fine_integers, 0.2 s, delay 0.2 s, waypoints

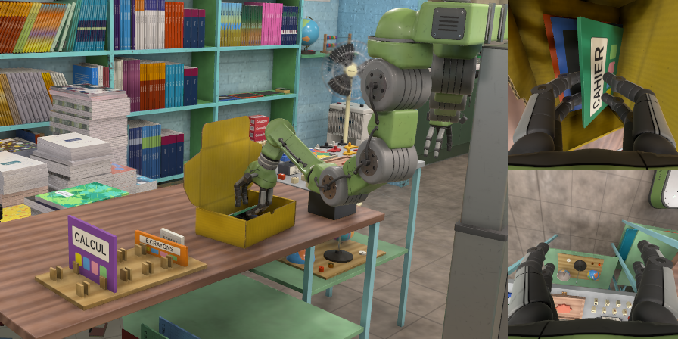R 276 -784 162, 0 0 -100, 0 100 0, 126, tips 18 -74 147, 18 74 147, -18 74 147, -18 -74 147. L 582 -15 75, 40 -1 -92, 91 -4 40, 27, tips 18 21 147, 18 -21 146, -18 -21 146, -18 21 146. Base. Camera -445 1568 675, 52 -82 -25, -84 -55 4
27604,-78426,16238,-1,-31399,-28,12610,1843,-7383,14668,1842,7364,14673,-1842,7364,14673,-1842,-7364,14674,58250,-1465,7466,20384,19460,4146,2657,1845,2126,14664,1842,-2132,14637,-1842,-2090,14639,-1842,2117,14639,0,0,0

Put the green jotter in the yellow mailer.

27577,-78459,16197,-2,-31408,-16,12610,1843,-7381,14669,1842,7362,14675,-1842,7362,14675,-1842,-7362,14675,57693,-1420,5051,21799,20822,1793,3965,1845,2796,14665,1842,-2791,14633,-1842,-2778,14634,-1842,2763,14641,-1,14,-1
